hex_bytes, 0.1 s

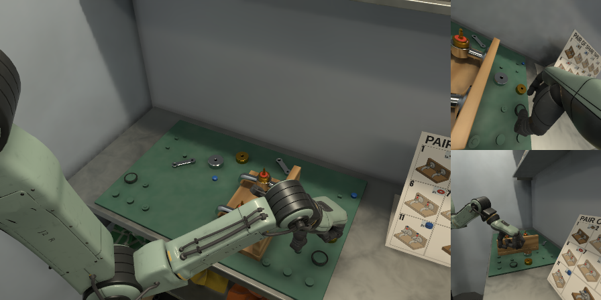R 180 753 531, -1 100 0, 80 1 60, 25, tips 22 26 129, 22 86 130, 8 52 89, -13 48 80. Base. Camera 841, -2 66 75, 100 3 0

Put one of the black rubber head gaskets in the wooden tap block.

7AE826876800800800CA1800800800800800800800800800800800800800800800
